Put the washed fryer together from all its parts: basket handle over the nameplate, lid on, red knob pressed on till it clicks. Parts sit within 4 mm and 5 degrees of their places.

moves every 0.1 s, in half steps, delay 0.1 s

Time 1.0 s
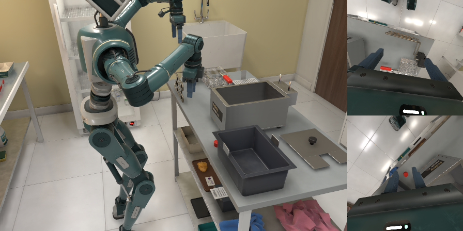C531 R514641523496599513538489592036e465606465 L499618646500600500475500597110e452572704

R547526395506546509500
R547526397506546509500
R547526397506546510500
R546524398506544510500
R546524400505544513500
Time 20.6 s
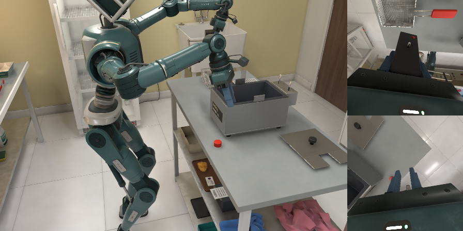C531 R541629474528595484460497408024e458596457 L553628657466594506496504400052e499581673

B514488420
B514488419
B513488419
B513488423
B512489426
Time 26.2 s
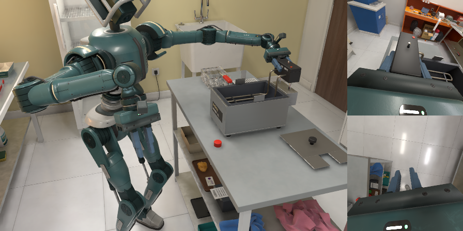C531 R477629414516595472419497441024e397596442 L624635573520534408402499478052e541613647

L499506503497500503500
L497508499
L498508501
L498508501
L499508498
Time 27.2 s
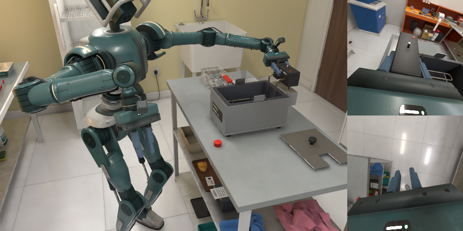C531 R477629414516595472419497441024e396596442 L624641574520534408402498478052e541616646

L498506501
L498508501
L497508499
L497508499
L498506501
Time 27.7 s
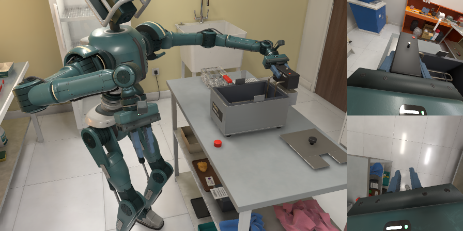C531 R477629414516595472419497441024e397596442 L624644574520534408402498478052e541617646

L498508501
L498508501
L498508501
L498508501
L497506499
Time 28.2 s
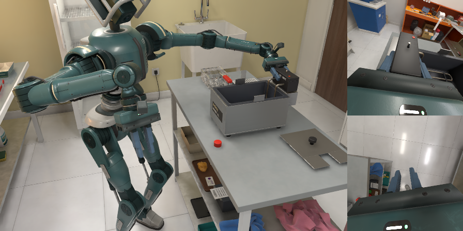C531 R477629414516595472419497441024e396596442 L624647574520534408402498478052e541618646

L497508499
L498510501
L498512501
hold
hold
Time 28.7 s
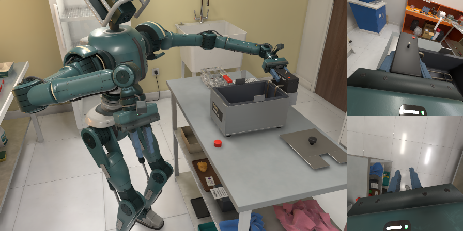C531 R476629414517595472419497441024e396596442 L623648574520534408402499478052e541619645

L501500502499500503500
hold
hold
L500500500
L500498500
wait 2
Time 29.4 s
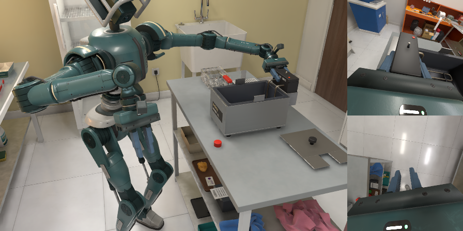C531 R477629414516595472419497441024e396596442 L624648574520533408402499478052e541619645

hold
hold
L500500500500500500518
hold
hold
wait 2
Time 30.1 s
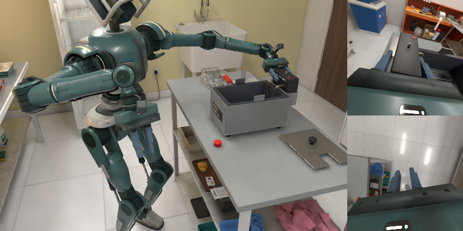C531 R477629414517595472419497441024e397596442 L624648574520533408402499478070e541619645

hold
L496500512501500502500
L490498534
L484490558
L484478573
L485474575
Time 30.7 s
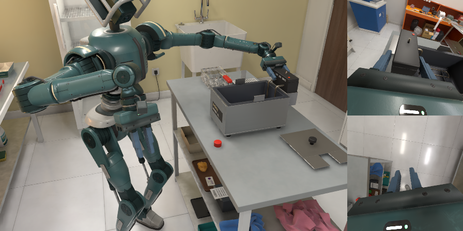C531 R477629414516595472419497441024e397596442 L621646582520534408403498478070e537618653

L485474566
L488482546
L494490522
hold
L502500499
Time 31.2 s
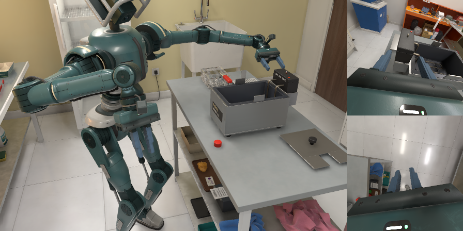C531 R477629414517595472419497441024e396596442 L619642594520534408402498478070e534616658

hold
hold
L496520523517500504488
L491542547535500508500
L489558569549500511500
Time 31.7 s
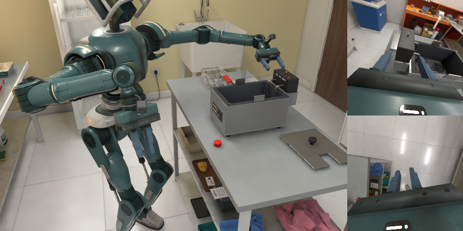C531 R477629414516595472419497441024e396596442 L619643596520538409402498478070e534615658

L485564577556500512500
L486566583561500512500
L484566584562500514500
L486564583559500513500
L487560581556500512500
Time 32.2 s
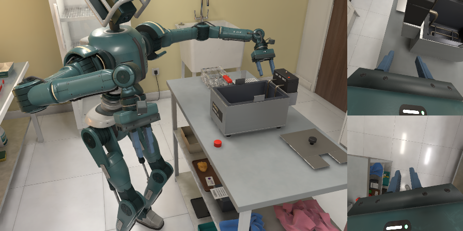C531 R477629414517595472419497441024e396596442 L615659616514578439403499477058e533611660

L489548569549500511500
L489536554540500508500
L495520530523502504500
L498510512510502503500
L499502503
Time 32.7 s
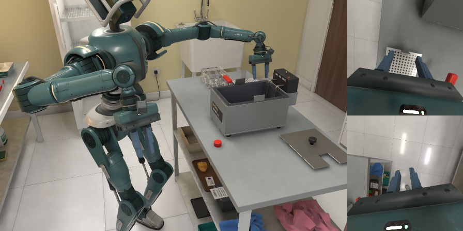C531 R477629414516595472419497441024e397596442 L612671632507596474402501478058e535610657

hold
L500500500
hold
hold
L500500500
hold
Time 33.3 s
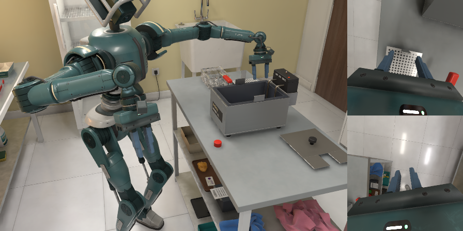C531 R477629414516595472419497441024e397596442 L612671632506596474402500478058e535610657

hold
L500502500
hold
hold
L502500499
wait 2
L497520499500498500500
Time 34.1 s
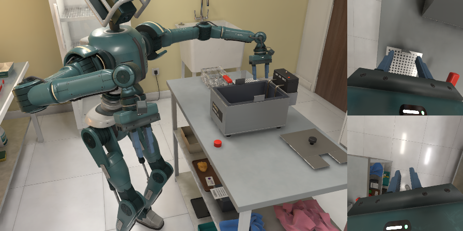C531 R477629414516595472419497441024e397596442 L613671632506596474402500478058e535610657

L495542498
L497556493
L499556487
L501548487
L502534493
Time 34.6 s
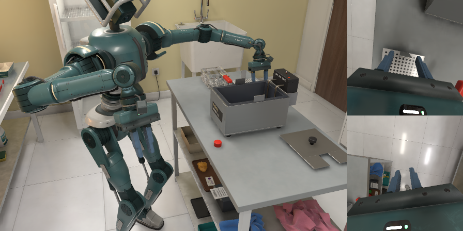C531 R477629414516595472419497441024e396596442 L612681630506596474403500478058e536613656

L502518495
hold
L500500500
hold
L500500500500498500460
L500500500500498500460
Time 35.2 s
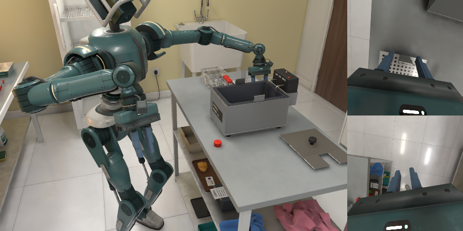C531 R477629414516595472419497441024e396596442 L612686629506596474403500477058e537615654

L500500500500500500460
L500500500500500500460
L500500500500500500463
hold
L500494500e503492501
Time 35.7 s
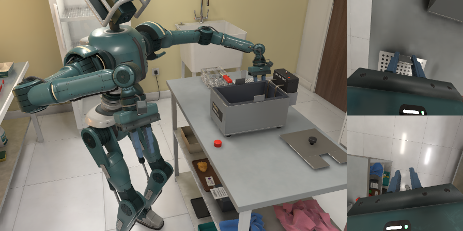C531 R477629414516595472419497441024e397596442 L612686629506596474403500477032e537615654

L500464500e500476506
L500428500e493470516
L499402496502498499500e492464518
L497392488503492501500
L498390473501480502500
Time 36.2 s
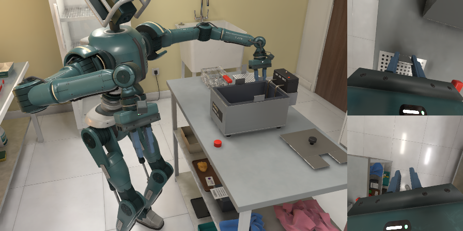C531 R477629414516595472419497441024e397596442 L612671629507596474403500476032e535608658

L496396457501470502500
L492406443501460502500
L492410432500452500500
L493416428500448500500
L492422426501446502500
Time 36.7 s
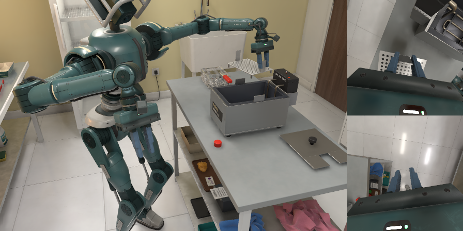C531 R477629414516595472419497441024e397596442 L611645615515596478417500444032e535600658

L490432426501446502500
L489444429501448502500
L488460427501446502500
L490474426501446504500
L489486429501448504500e522474446
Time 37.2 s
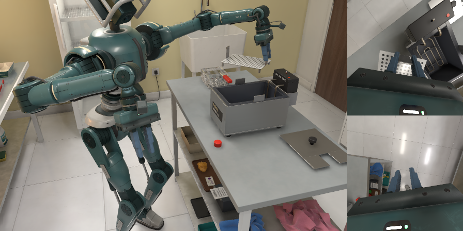C531 R477629414516595472419497441024e397596442 L608631596522597487454499411032e539594648

L489492429501448502500e519476445
L487500430501448502500e519482441
L487508430501448504500e516488438
L488524432501450504500
L489538435501452502500
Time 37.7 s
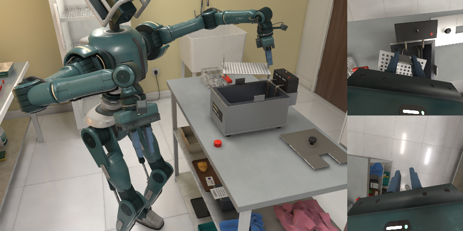C531 R477629414516595472419497441024e397596442 L605630579524597498495499400032e543590636

L492548454501466502500
L494550474499480503500
L496532491499492503500
L499514496
L499500498500500500500
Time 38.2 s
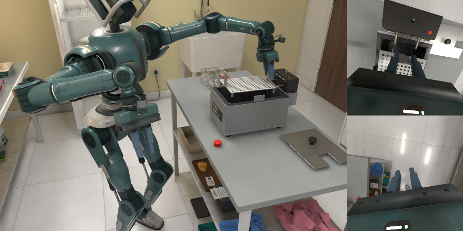C531 R477629414516595472419497441024e397596442 L604641569522597505522500402032e546593626

hold
hold
L499498503499498503500
hold
hold
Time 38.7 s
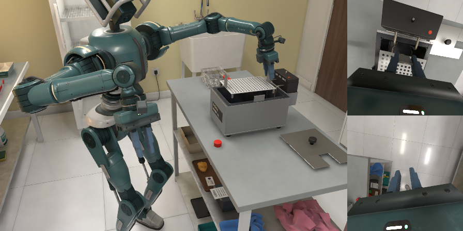C531 R477629414516595472419497441024e397596442 L604642569522597505523499403032e546593626

L500518500500498500500
L501538502
L500554504502498499500
L499556503
L498562501
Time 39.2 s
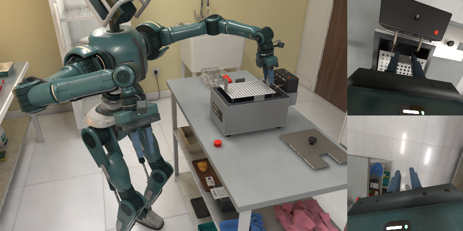C531 R477629414516595472419497441024e397596442 L604648569523597506524500403032e546595627

L500562500
L500560500
L499556498
L499544498
L498532501
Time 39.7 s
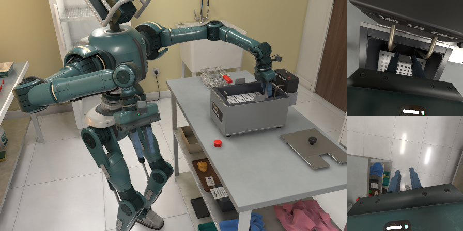C531 R477629414516595472419497441024e397596442 L604664569523597506525500403032e547602626

L498518501
hold
L500500500
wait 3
L497502499
L497504497
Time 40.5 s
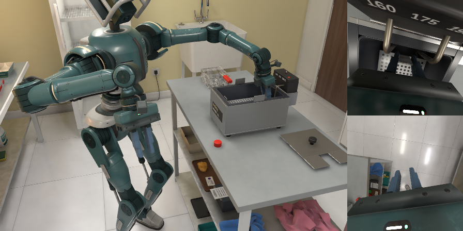C531 R477629414516595472419497441024e397596442 L604669569523597506525500403032e547604626

L497506499
L499506498
L500508500
L500508500
L498506501
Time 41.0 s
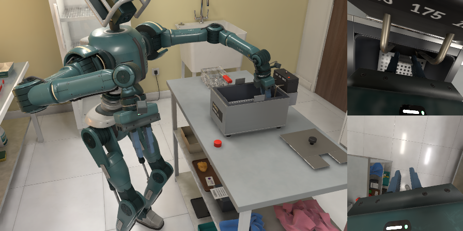C531 R477629414516595472419497441024e397596442 L604671569523597506524500403032e547605626

hold
hold
L500500500
hold
hold
hold
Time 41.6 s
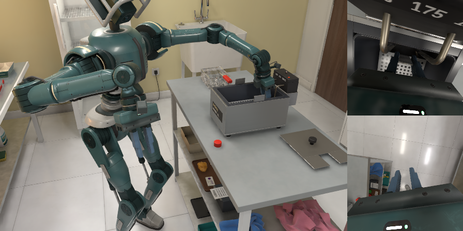C531 R477629414516595472419497441024e397596442 L604671569523597506524500403032e547605626

L500500500500500500513
hold
L500500500500500500500
hold
hold
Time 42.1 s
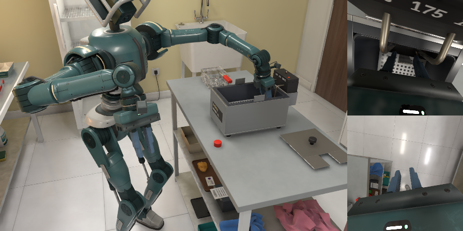C531 R477629414516595472419497441024e397596442 L604671569524597506524500403045e547605626

L496480500
L487456499
L481432495
L478418494
L481420495
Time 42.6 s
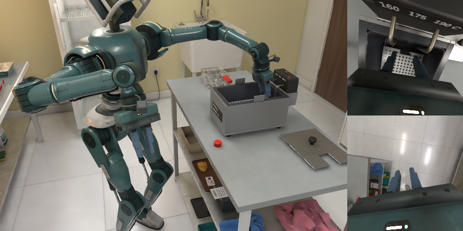C531 R477629414516595472419497441024e397596442 L601661568524597506524500403045e547602628

L483428496
L488454498
hold
hold
hold
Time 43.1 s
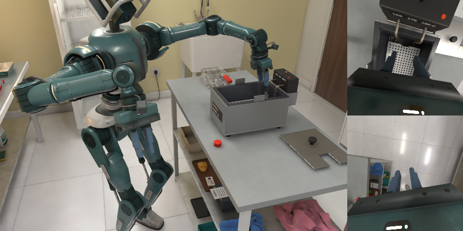C531 R477629414516595472419497441024e397596442 L598648568524597506524500403045e546596629

L499500498
hold
hold
hold
L489498532494484502500
L475496568491468504500
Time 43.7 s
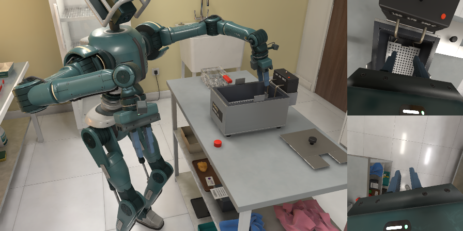C531 R477629414516595472419497441024e396596442 L597648569523597506528499404045e545596631

L465498596489458504500
L460504606487452505500
L460512611488450507500
L460518611490450506500
L460524611490448508500
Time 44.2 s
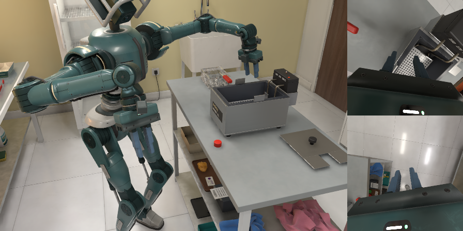C531 R477629414517595472419497441024e396596442 L587650596517598503565491424045e535600656

L460526611492448507500
L460528611492450507500
L459528609492450507500
L459528609492448507500
L461526608494450507500
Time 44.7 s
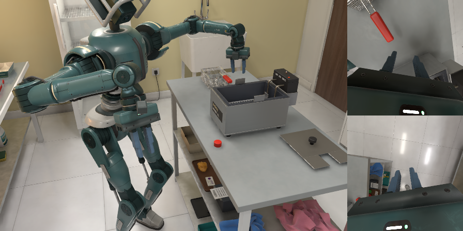C531 R477629414517595472419497441024e396596442 L577657625510600501593492463045e517607677

L461526608495450509500
L459526609497450508500e424524541
L459526609497450508500e426526536
L461526603497452508500e430522530
L467522591498458507500e443516520
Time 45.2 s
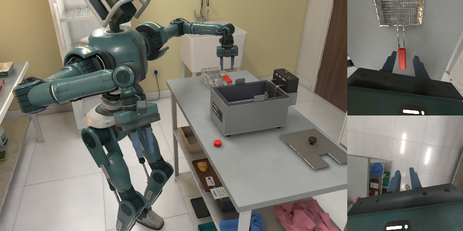C531 R477629414516595472419497441024e397596442 L567663650504600500600496503045e502612686

L474518570500468504500
L486510540499480503500
L492506518
hold
hold
